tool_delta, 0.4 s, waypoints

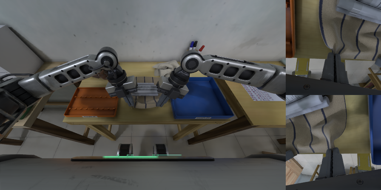R 79 381 209, -35 90 -24, 93 34 -9, 2. L -54 379 210, 27 93 -25, 96 -26 6, 2. Base. Head 0 56. Camera 440, 0 83 56, 100 0 0

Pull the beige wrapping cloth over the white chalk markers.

R580487456490461513501 L579517460499460489498 B500500500 E499499
